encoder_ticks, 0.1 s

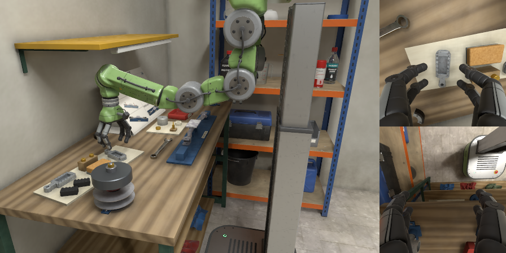R joints 80 -43 85 67 125 142 -45, 137 -518 83, 0 0 -100, 0 100 0, 126, tips 18 -74 147, 18 74 147, -18 74 147, -18 -74 147. L joints 4 0 59 48 127 138 10, 546 226 76, 0 0 -100, 40 92 0, 62, tips 18 40 147, 18 -38 146, -18 -39 146, -18 39 146. Torso joints 754. Base. Camera 12 1120 505, 24 -91 -35, -97 -25 -1
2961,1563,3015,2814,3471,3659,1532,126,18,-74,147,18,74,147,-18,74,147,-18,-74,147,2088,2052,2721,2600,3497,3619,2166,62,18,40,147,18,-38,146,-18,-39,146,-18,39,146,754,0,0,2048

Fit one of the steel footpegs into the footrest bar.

2961,1562,3015,2814,3471,3659,1532,126,18,-74,147,18,74,147,-18,74,147,-18,-74,147,2088,2052,2721,2600,3497,3619,2166,55,18,36,147,18,-33,146,-18,-34,146,-18,34,146,754,0,0,2048
